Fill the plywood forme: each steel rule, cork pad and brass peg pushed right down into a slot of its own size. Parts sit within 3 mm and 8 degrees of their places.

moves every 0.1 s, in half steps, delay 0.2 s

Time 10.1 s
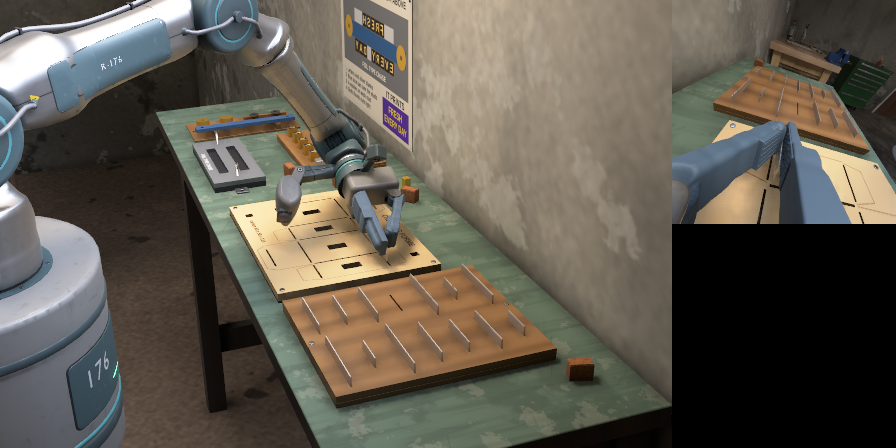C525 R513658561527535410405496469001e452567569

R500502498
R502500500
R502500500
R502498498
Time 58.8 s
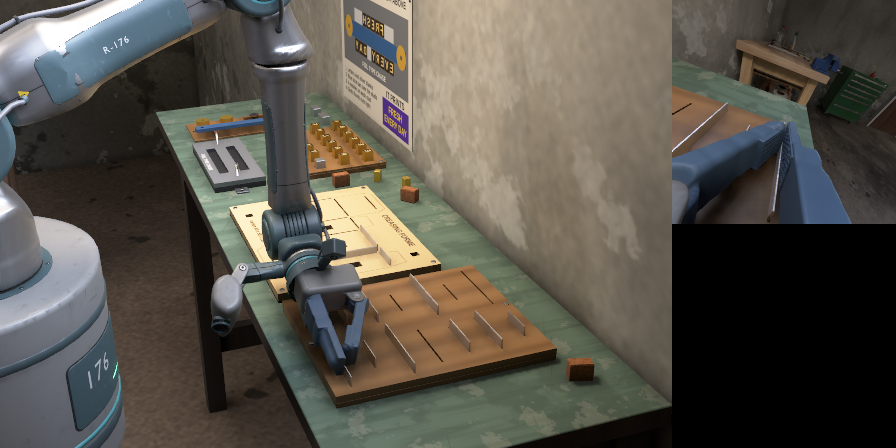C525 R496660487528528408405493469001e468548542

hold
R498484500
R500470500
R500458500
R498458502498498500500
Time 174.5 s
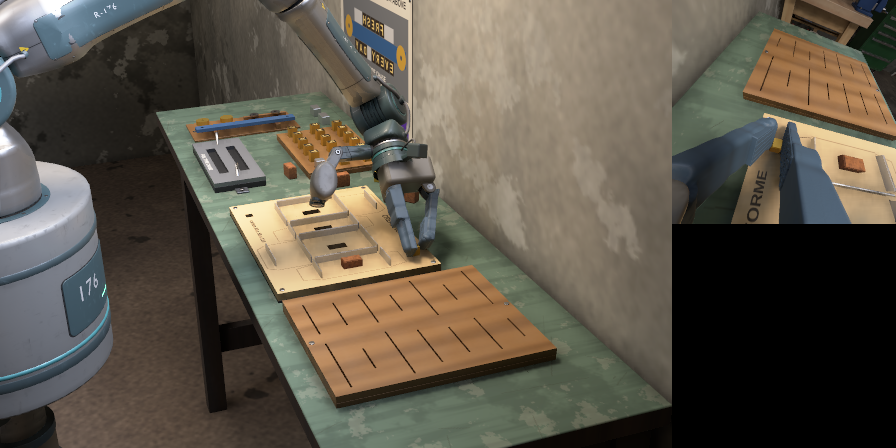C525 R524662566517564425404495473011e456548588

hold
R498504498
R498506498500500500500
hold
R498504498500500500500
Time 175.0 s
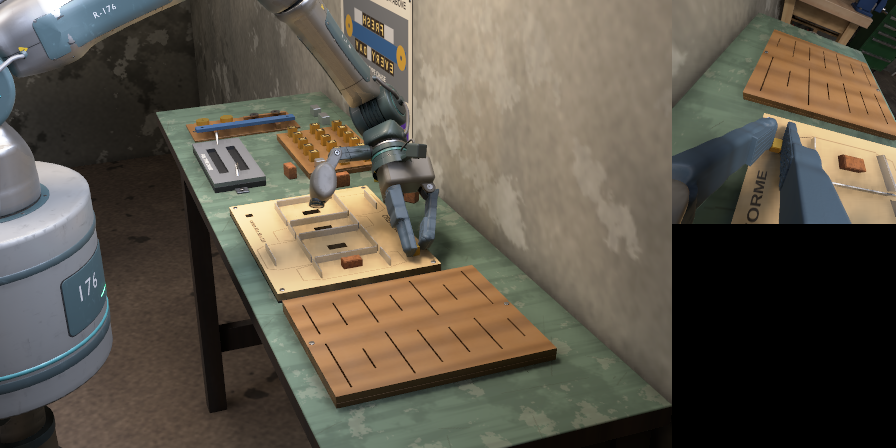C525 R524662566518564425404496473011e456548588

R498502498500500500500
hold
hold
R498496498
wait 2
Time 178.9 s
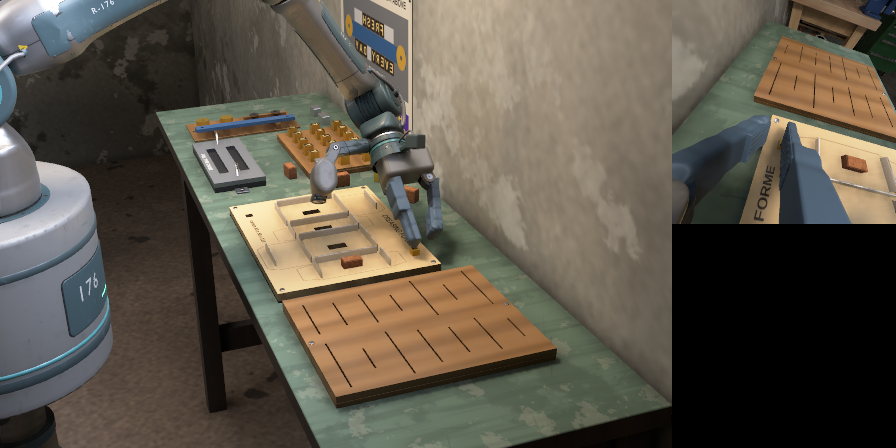C525 R526659569524564427405500469019e455545589

hold
hold
hold
hold
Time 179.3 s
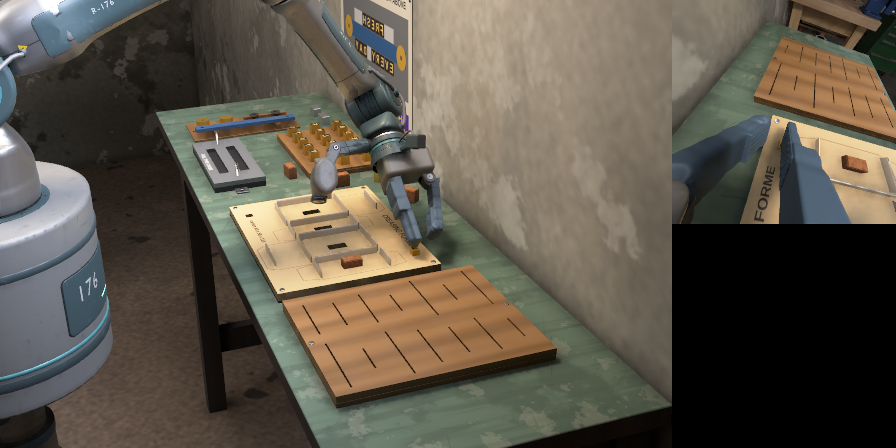C525 R526659569524564427405500469019e455545589

hold
R498490500
R498482500
R497478506504502501500
R495480515508506500524
R494484542521516498500
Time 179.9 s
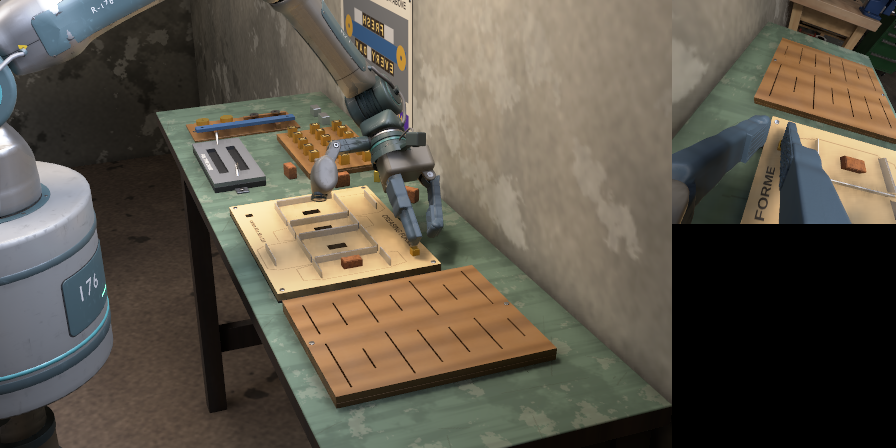C525 R526657569524564427405500469019e454543588

R493488568533524496500
R493488588544530494500
R493490600550534495500
R492490606554536494500
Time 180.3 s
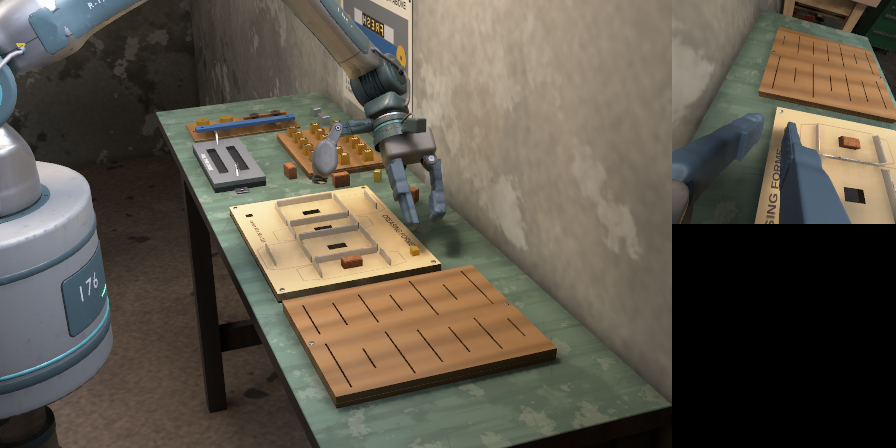C525 R525655580516576437402506482043e452540589

R493492609554536494500
R493494609554536494500
R493496609554536494500
R495496609556536494500
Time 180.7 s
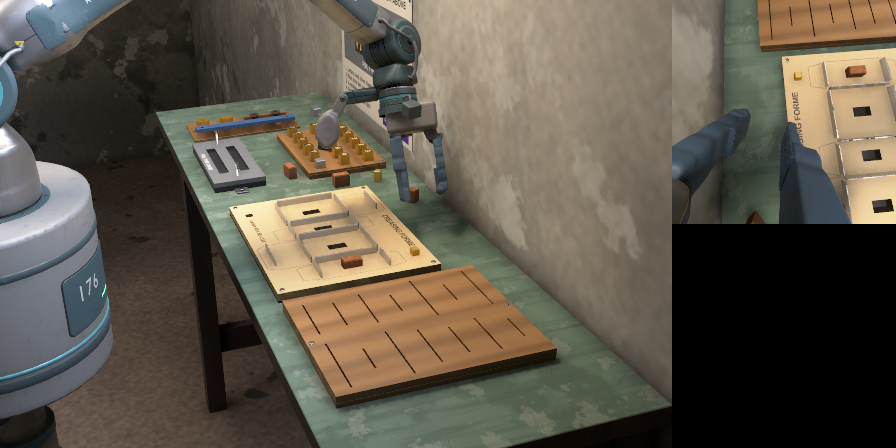C525 R524653599508592461401512508043e451537589

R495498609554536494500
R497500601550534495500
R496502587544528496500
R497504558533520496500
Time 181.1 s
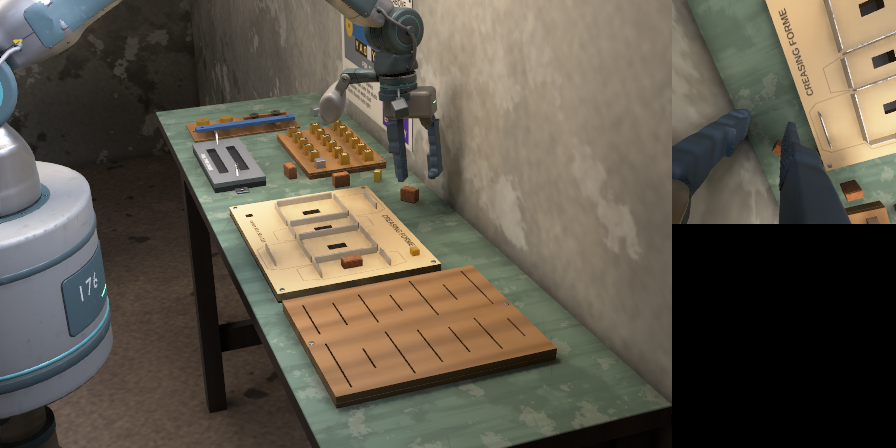C525 R524653623507600495407508537043e449535588

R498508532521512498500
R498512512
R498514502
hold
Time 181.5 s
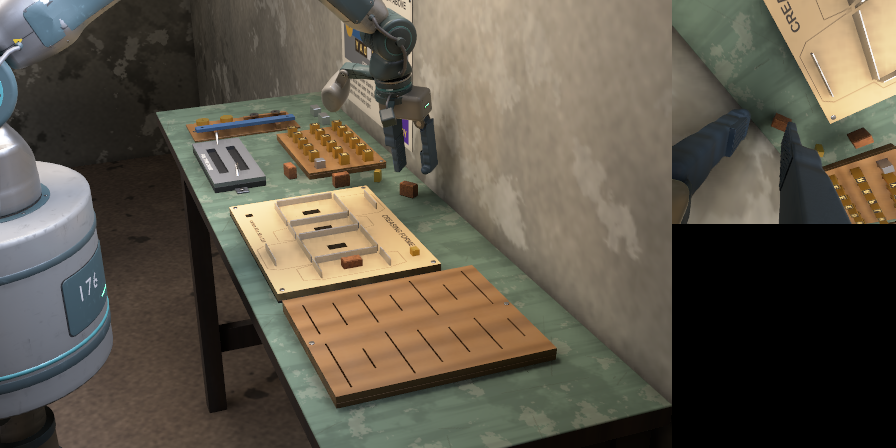C525 R524655637510598517415500552043e449535589

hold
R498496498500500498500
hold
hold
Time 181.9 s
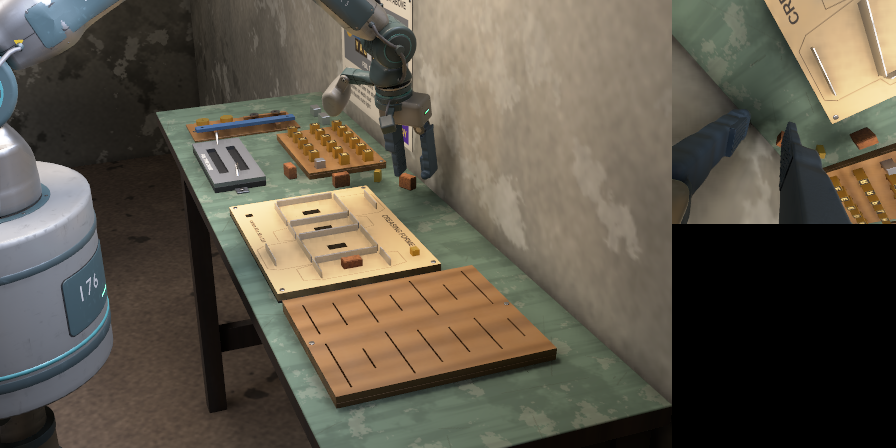C525 R524657637510598517415500552043e450536589

R493498497500504502500
R487496495498510502500
R469496490493524505500
R452494485490538510500
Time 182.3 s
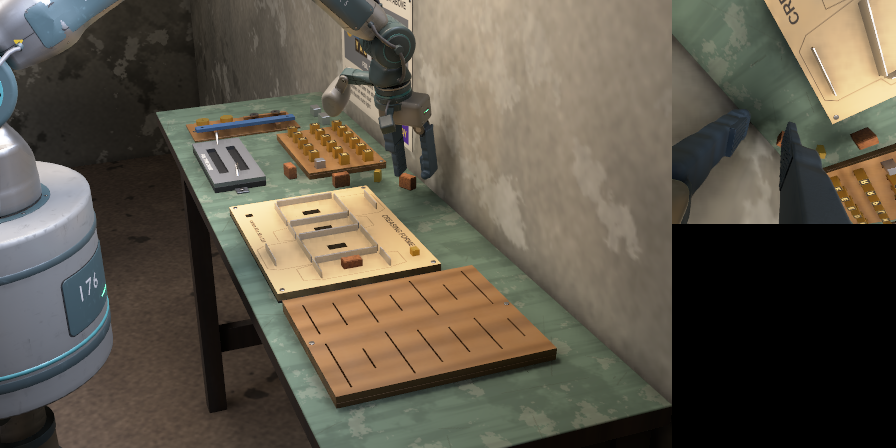C525 R524657637511598517415500553043e450536589

R441494479487552514500
R435494477487560516500
R431496477486562520500
R433494479488562522500
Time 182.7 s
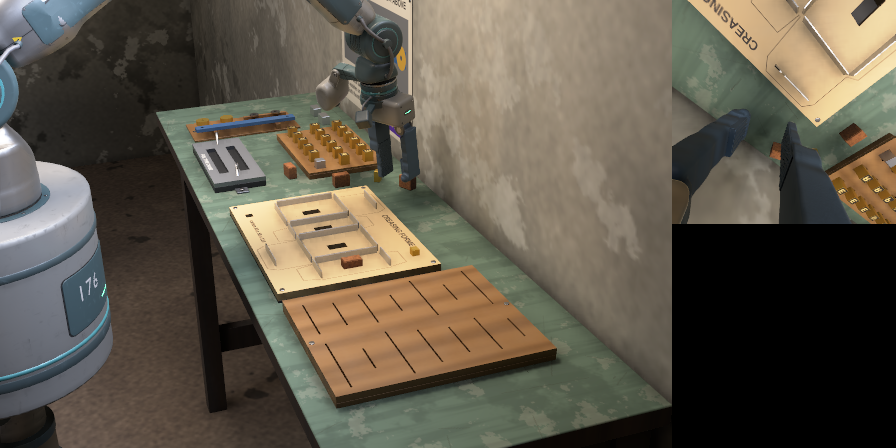C525 R514656633507600507436499577043e445531591

R437492480490562522500
R440492484494562523500
R446492486497562524500
R453492489499562524500
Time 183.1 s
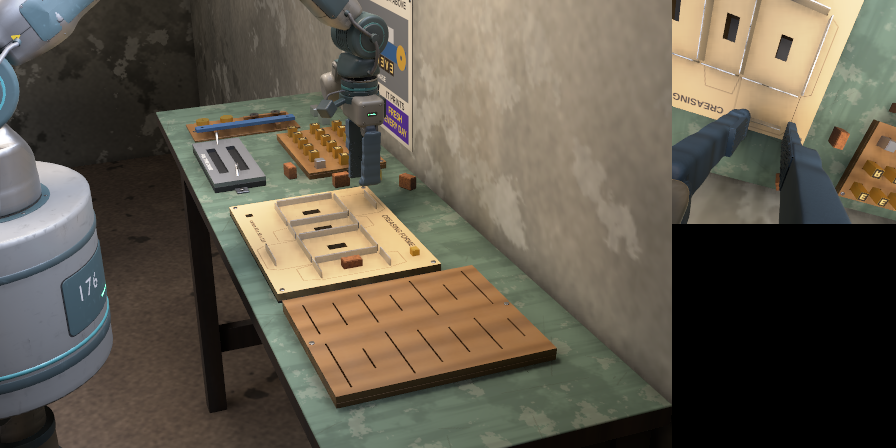C525 R500656630493600498476500597043e443529592

R459492492501562525500
R464492495504562523500
R474492499508562522500
R483492503510562522500
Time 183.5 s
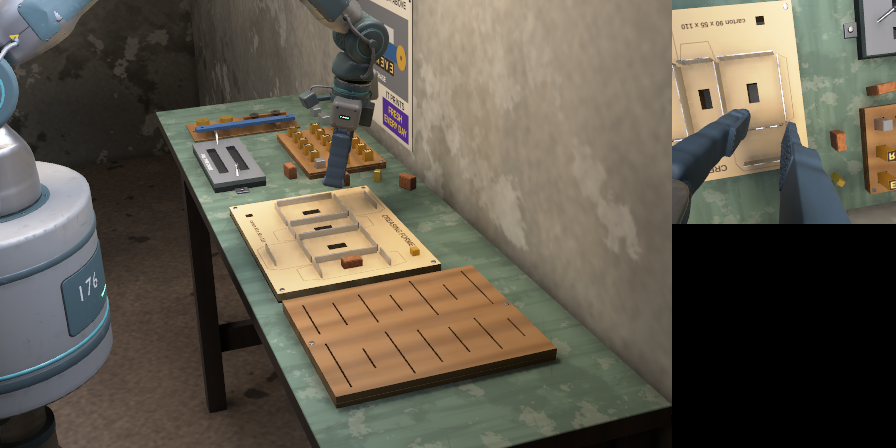C525 R491655628476597506522500597043e445528588

R491492504512562521500
R498492508515562519500
R506492509517562518500
R516494513519562516500
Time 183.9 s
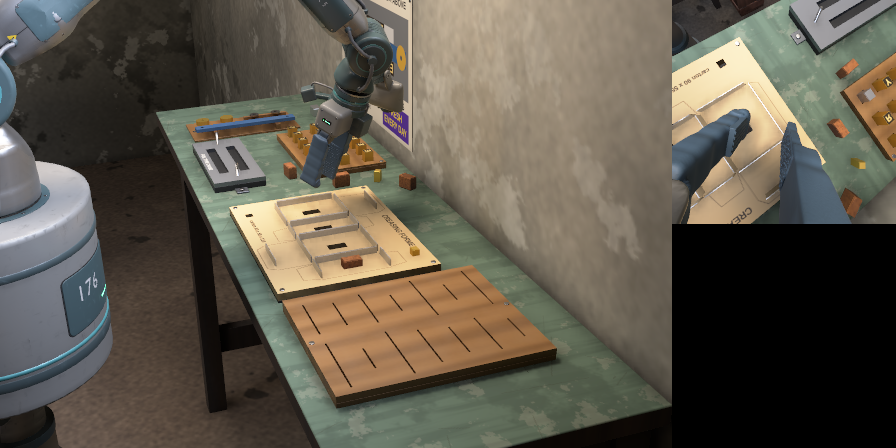C525 R488654629469592523559500581043e447527584

R526494515520562512500
R531494518520562510500
R541494520523562508500
R549494522526562505500
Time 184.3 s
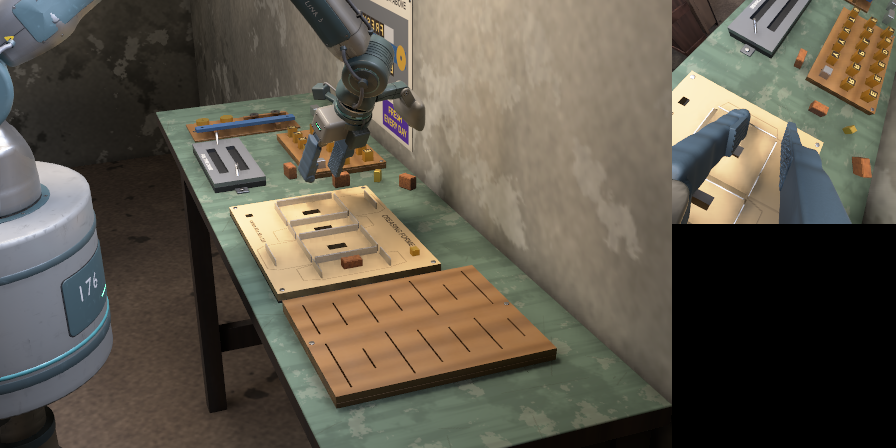C525 R493653632477584550591500541043e449526577

R557494523524562501500
R561494524525562499500
R566496525523562496500
R572496526523562494500
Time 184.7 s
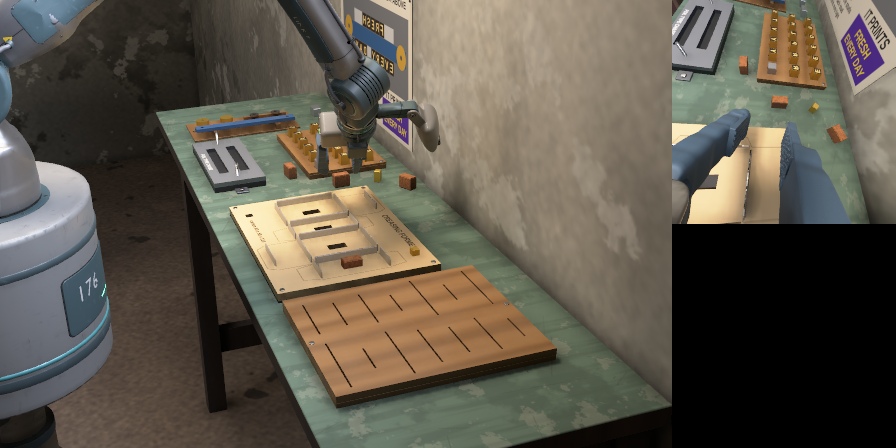C525 R504652637502573568600500497043e451527575

R576494527522562492500
R579494525522562490500
R573496522519558487500
R566496519515550487500
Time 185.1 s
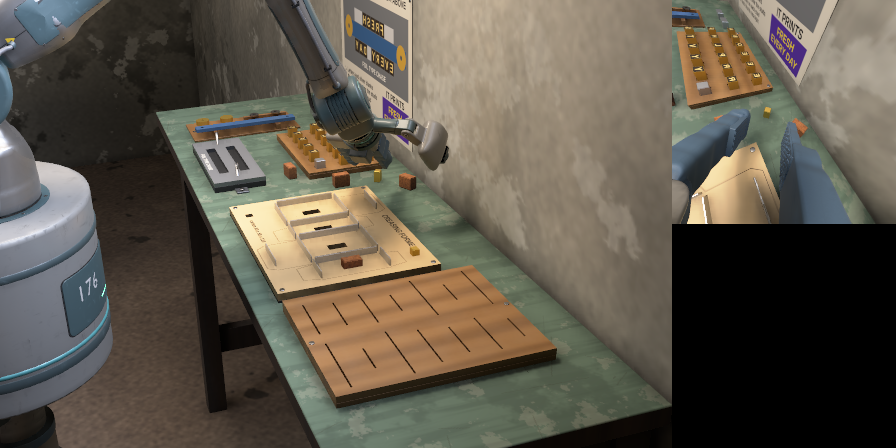C525 R517652642532562571591500459043e451529578

R544498513510536490500
R525500509505520493500
R509506504503508494500
R502510502
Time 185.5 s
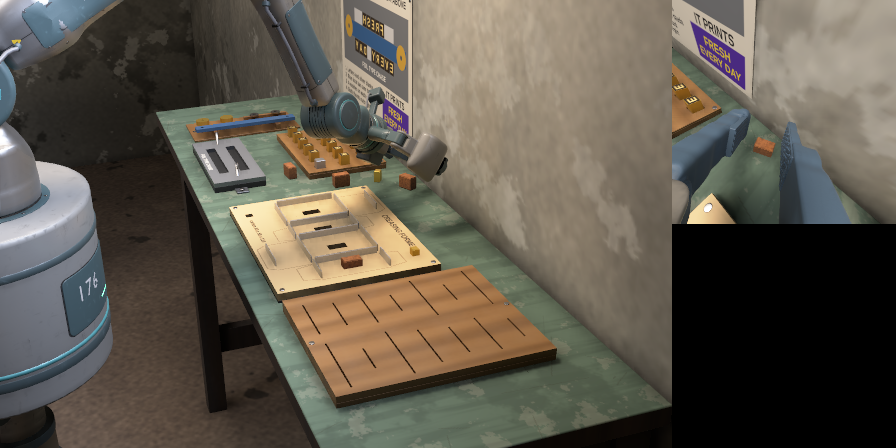C525 R532653646561552560570501428043e451536587

R498506500
R496500499
hold
hold
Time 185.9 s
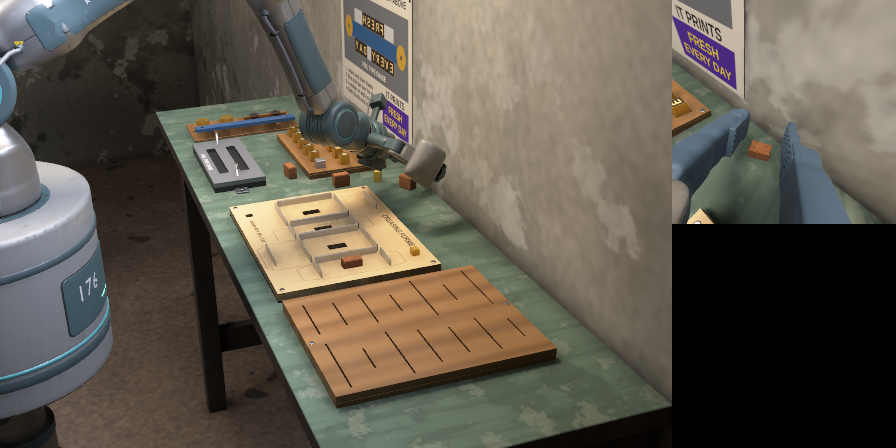C525 R533655646563550559568500427043e452538587

R496514501500502500500
R493532503
R493538503
R496530501
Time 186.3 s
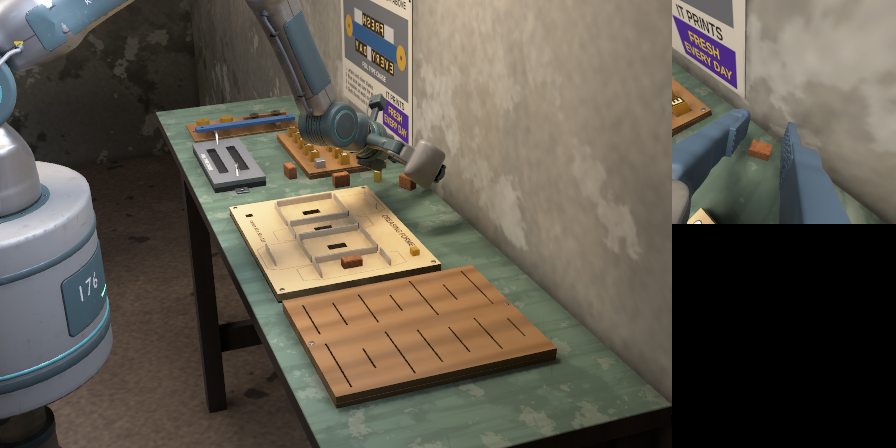C525 R532656646563550559568500427043e452539588

R496518501
R493508503
R494502501
hold
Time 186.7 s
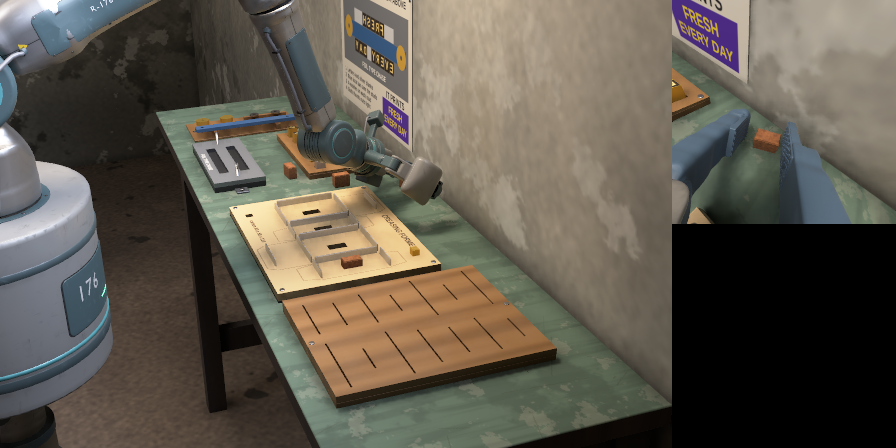C525 R531663647564550559568500426043e454545590

hold
R498496500500500500460
R498496500500500500460
R498496500500500500460
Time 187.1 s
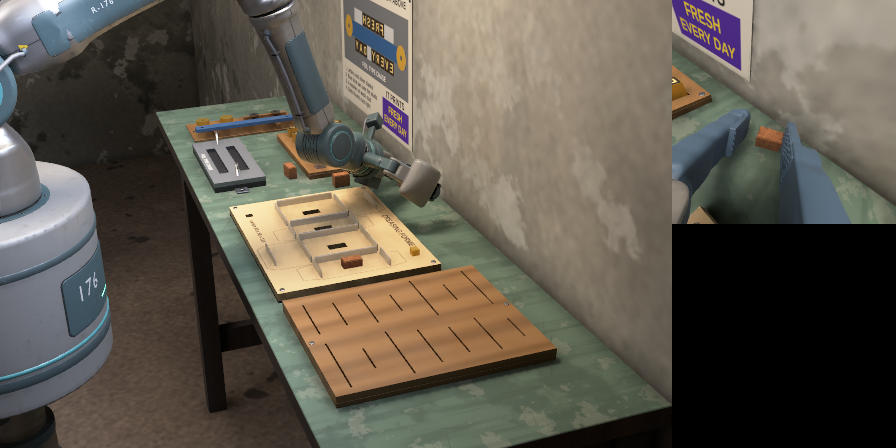C525 R531664647564550559568500426043e454545590

R498496498
hold
hold
R498484500
R498470500
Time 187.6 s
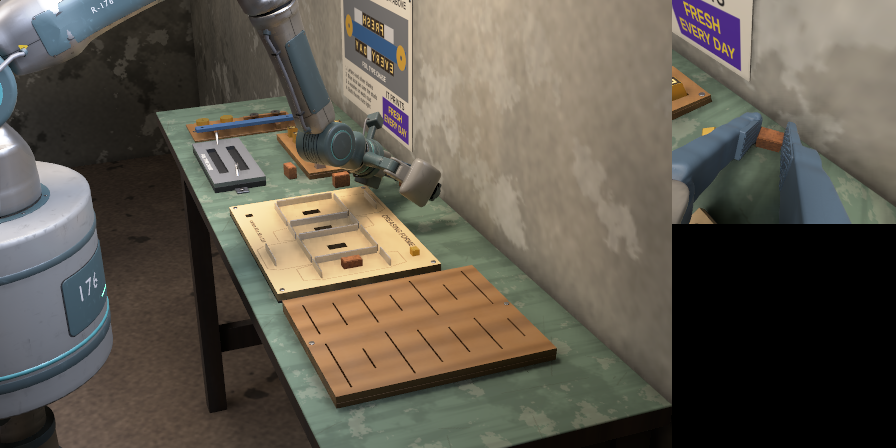C525 R531664647564550559568500426029e454545590

R496458499
R495458495500498500500
R488464479500490500500
R480474457500480500500
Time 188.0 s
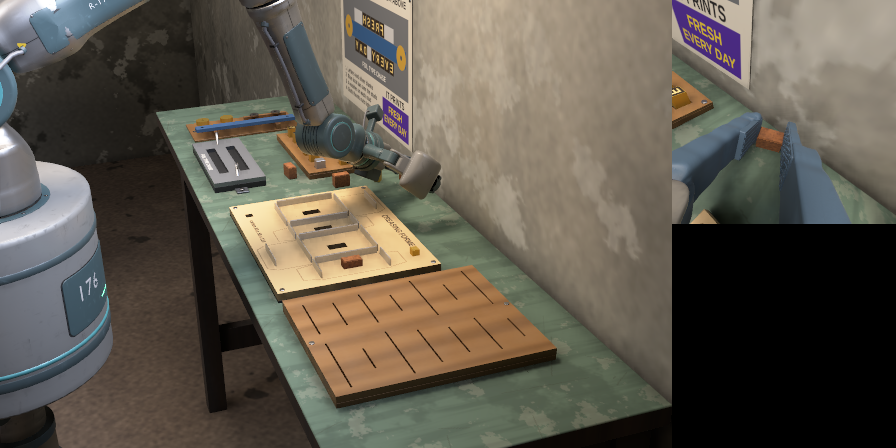C525 R531658647564550559568500426029e452539589

R465480428500466500500
R449482405500452498500
R438486388502442500500
R435488382502438500500
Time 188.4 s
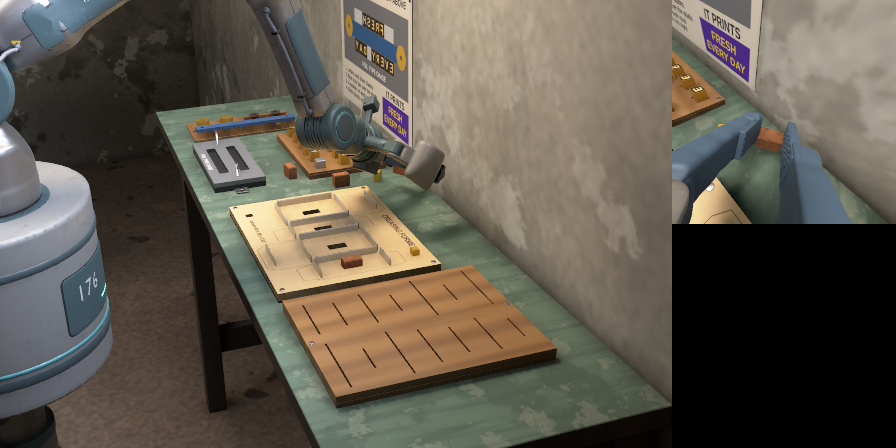C525 R526653637552550569580499440029e455533575

R432492379500438500500
R430496377500438500500
R430502377500438502500
R434506377498438502500
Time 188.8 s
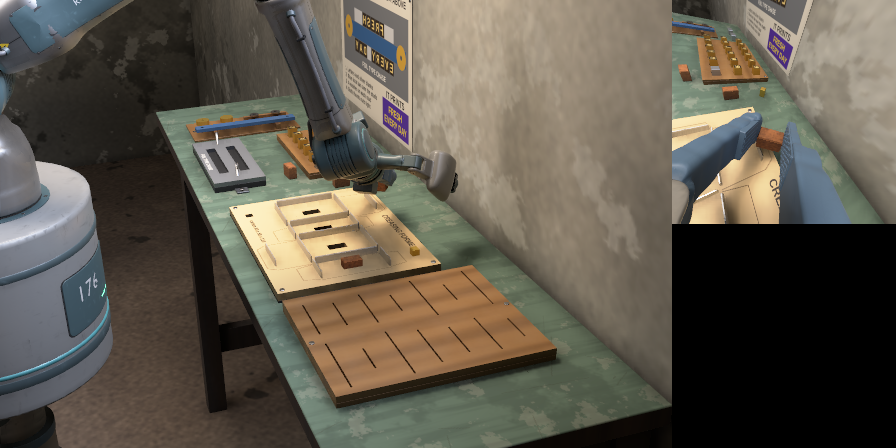C525 R512651613520550585598499478029e459533552

R442508389498446500500
R451510407500454500500
R465512438500470502500
R480518468500482502500
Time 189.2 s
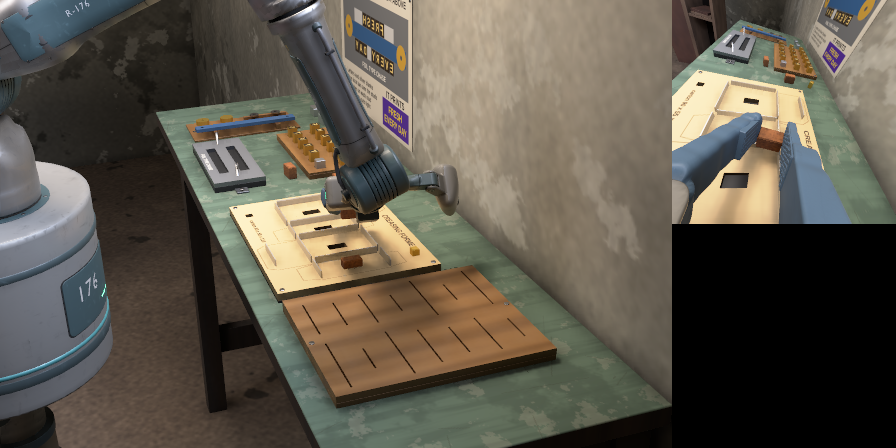C525 R499652590485550585598499518029e462538537

R492520490
R498520500
hold
R498502500
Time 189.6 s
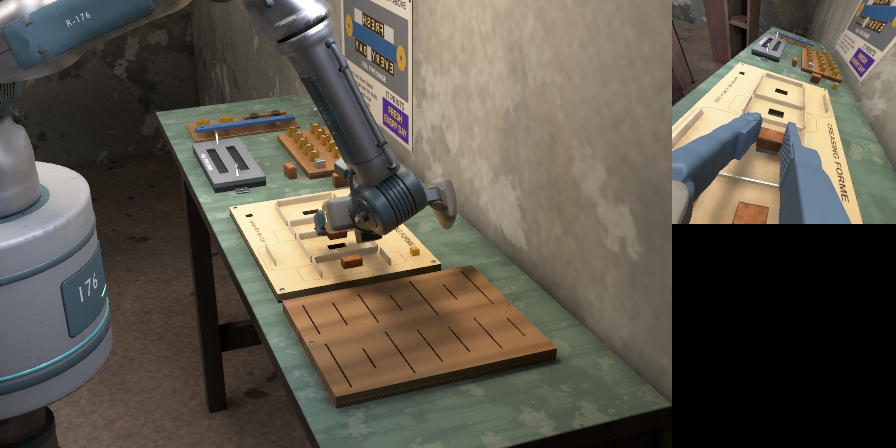C525 R496656583475550583596500529029e463542535

hold
hold
hold
R498502502
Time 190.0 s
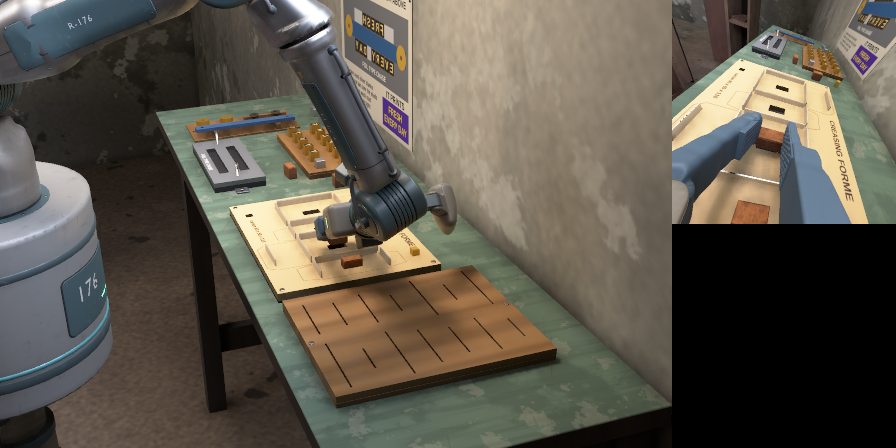C525 R496657583475550583596500529029e464543535

R495506503
R495508505
R495508505
R497508504
R498508502
